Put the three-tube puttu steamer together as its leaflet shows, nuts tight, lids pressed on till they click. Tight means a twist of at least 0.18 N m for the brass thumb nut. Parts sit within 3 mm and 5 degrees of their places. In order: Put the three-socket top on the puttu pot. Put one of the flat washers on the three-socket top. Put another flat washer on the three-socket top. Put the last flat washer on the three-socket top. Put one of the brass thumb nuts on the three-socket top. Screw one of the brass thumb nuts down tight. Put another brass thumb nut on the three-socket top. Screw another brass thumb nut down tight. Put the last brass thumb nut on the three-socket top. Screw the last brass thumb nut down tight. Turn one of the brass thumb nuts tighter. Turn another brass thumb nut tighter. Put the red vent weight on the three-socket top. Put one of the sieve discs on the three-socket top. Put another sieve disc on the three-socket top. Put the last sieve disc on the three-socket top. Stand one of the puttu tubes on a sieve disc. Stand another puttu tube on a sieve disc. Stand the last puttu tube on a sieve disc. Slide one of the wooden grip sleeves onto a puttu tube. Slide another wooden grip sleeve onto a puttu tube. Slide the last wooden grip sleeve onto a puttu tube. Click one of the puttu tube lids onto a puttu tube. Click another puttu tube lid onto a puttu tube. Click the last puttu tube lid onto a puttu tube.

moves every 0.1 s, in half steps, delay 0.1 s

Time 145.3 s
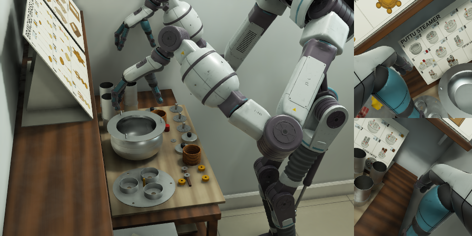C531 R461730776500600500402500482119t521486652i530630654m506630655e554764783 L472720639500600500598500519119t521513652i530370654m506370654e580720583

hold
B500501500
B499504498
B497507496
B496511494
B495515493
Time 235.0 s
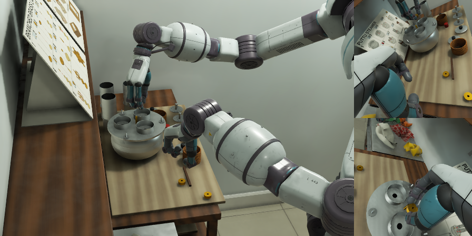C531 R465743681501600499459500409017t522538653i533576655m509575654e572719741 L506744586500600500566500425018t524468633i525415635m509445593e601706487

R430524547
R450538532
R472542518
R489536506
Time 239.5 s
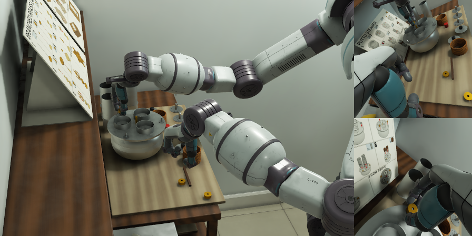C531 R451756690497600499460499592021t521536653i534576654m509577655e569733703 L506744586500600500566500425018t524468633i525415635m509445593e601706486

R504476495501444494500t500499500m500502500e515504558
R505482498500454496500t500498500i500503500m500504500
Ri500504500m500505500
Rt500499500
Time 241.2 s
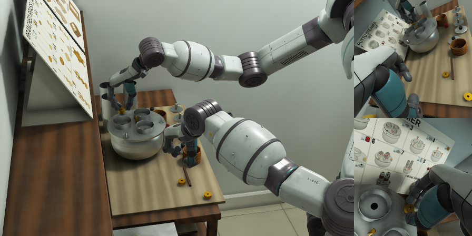C531 R453753690501600502400501505016t522539653i534575655m509577655e578733734 L506743587499600500566500425018t524468633i525415635m509445593e601706486

R498502504494398499500t500504499i499498499m500495499
R498504505496400500500t500506498i500497499m499494499
R498506505496406500500t499500500i501500500m500500501
R498508504496462500500t500498500m500501500
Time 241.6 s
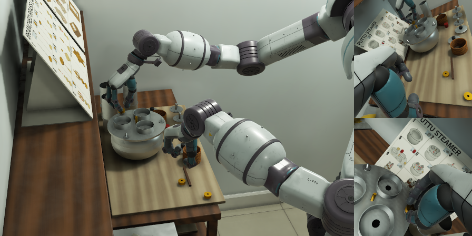C531 R453754690500600502421501439007t522544652i533573654m509571653e574725739 L506744586500600500566500425018t524468633i525415635m509445593e601706486

R500510500496534498500t501507498i499497499m500498499
R502514496498582499500t502517495i498492498m499494498
R503512497500596500500t502519494i498491497m499492498
R503510497500600500500t501512496
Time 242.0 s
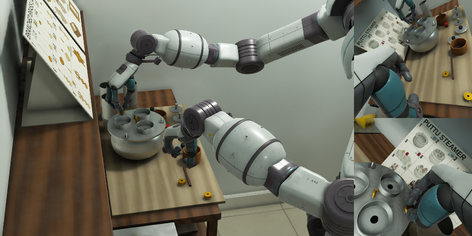C531 R452754690500600500409500458000t522551650i533571654m508567651e578730739 L506744586500600500566500425018t524468633i525415635m509445593e601706486

R501510498501606498500t502503499i500497498m500501500
R498510499503614499500t502496502i500499500m501504502
R497508497503622499500t501493502i500501500m501505502
R497502497503626499500t500493502i500502501m501506503
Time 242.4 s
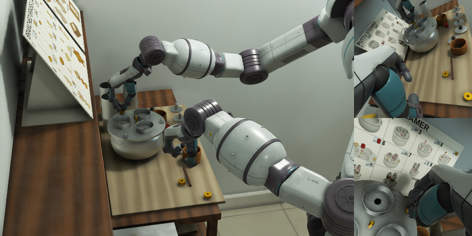C531 R452755690500600498405501531000t522551650i534571653m508565651e577736725 L506744586500600500566500425018t524468633i525415635m509445593e601706487

R499498497505584498500t500493502i500502501
R500494500505492498500t500498501i500500501
R502494505504414500500t500497502i500500501m500506503
R504496511499380502500t499498501m500506503e538496610
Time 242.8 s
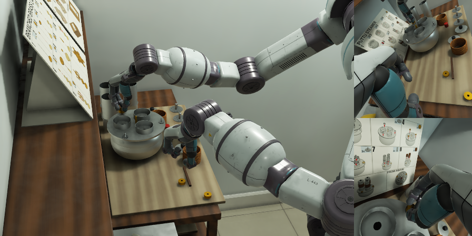C531 R452754689501600500418501558006t522545652i534573655m509570653e575736721 L505744586500600500566500425018t524468633i525415635m509445593e601706486

R504496511497378501500
R501498507497386501500m500504502
R497500501496394500500
R496500500496430500500i500500499m501500500
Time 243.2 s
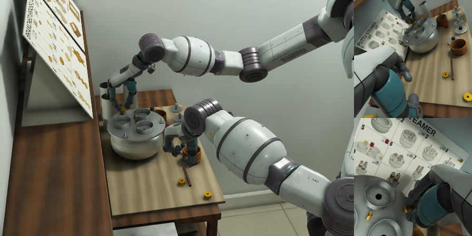C531 R453753690501600502402501480011t521543653i534573655m509575655e578730738 L506743587500600500566500425018t524468633i525415635m509445593e601706486

hold
R502500501496494500500m500499499
hold
hold
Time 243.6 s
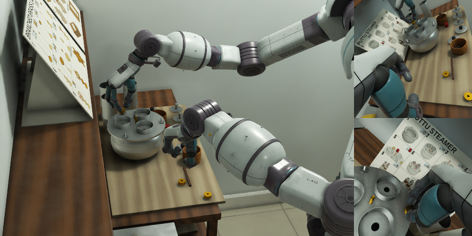C531 R453753690500600501409501459010t521543653i534573654m509574655e578729739 L506744586500600500566500425018t524468633i525415635m509445593e601706486

hold
R497500501500484500500
R497500503500466500500
R498498505499458502500
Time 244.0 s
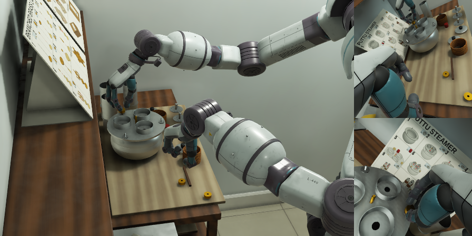C531 R452753690500600501412500453010t521543653i534573654m509574654e577727740 L506744586500600500566500425018t524468633i525415635m509445593e601706486

R498502504498458499500
R499506502498458499500
R498508499498466499500
R500512500500512500500
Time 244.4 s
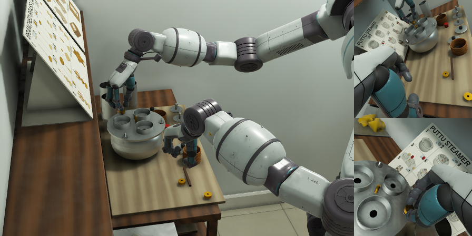C531 R452754691500600500430500429010t521543653i534573654m509574654e574724739 L506743586500600500566500425018t524468633i525415635m509445593e601706487

R503512499501560498500m500500501
R504514500501590498500
R505514498501598498500
R502514496501600498500
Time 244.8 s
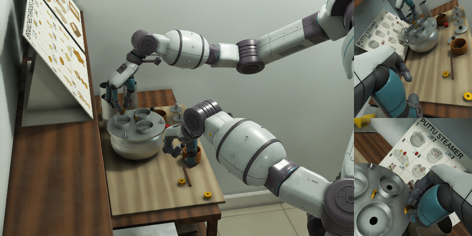C531 R452754691500600500408500462010t521543653i534573654m509573654e579730738 L506744586500600500566500425018t524468633i525415635m509445593e601706487

R501514494503606499500
R501514494503616499500m501502502
R501510494503624499500
R499506493503628499500
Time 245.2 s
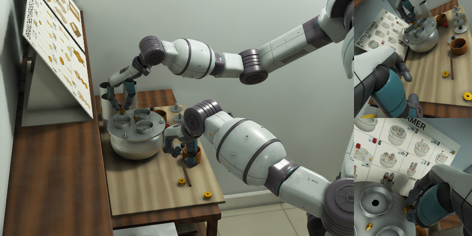C531 R452754690500600499406500535009t521543653i534573654m509571653e576736724 L506744586500600500566500425018t524468633i525415635m509445593e601706487

R498500495503568499500m500504503
R500498496503472499500
R504498506503402499500e534504595
R504498511499380502500
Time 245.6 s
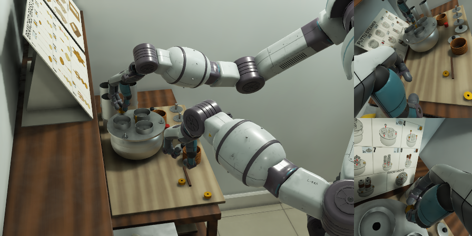C531 R452754689501600500416501554009t521543653i534573654m509572654e575735723 L506744585500600500566500425018t524468633i525415635m509445593e601706486

R501496512497382503500m500504502
R499498506495388502500
R497500503496394500500
R497504503496400500500m500500499
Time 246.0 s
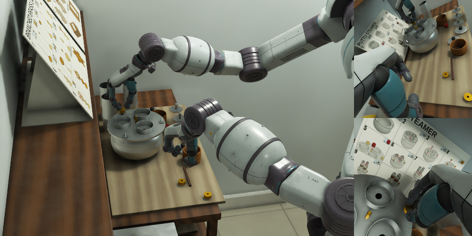C531 R453753691500600502403501477011t521543653i534573654m509575656e578730738 L506743586499600500566500425018t524468633i525415635m509445593e601706486

R498506504496404500500m500499499
R498508504496432500500
R499510502496500500500
R502514496496562498500
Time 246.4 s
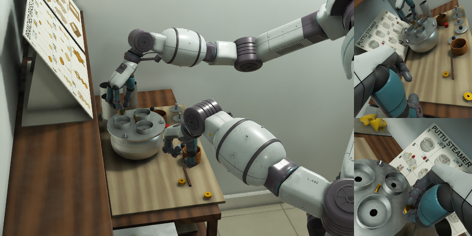C531 R452754691499600501429500430010t521543653i534573654m509573654e575725740 L506743586500600500566500425018t524468633i525415635m509445593e601706486

R505514498499592497500
R503514497501598498500
R502514496501602498500
R501514494501610498500m501500502
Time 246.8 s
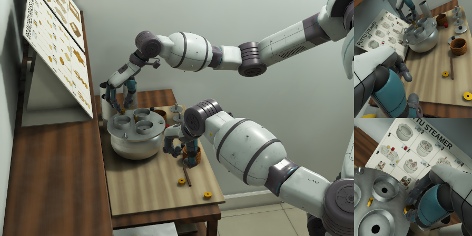C531 R452754691500600500401500483010t521543653i534573654m509573653e579732736 L506743586500600500566500425018t524468633i525415635m509445593e601706486

R501512494503620499500
R501510494503626499500
R499504493503618499500m500503503
R501500494503540499500
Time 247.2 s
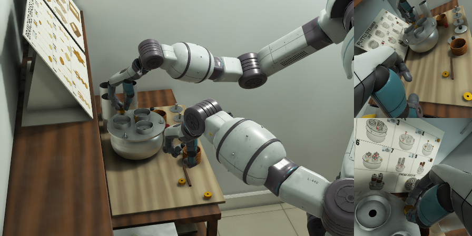C531 R452754690499600498420501560009t521543653i534573654m509572654e573735717 L506744586500600500566500425018t524468633i525415635m509445593e601706487

R502498496503448499500e517498550
R503500508503390499500
R504498511499378502500
R503500508497384503500m500503501
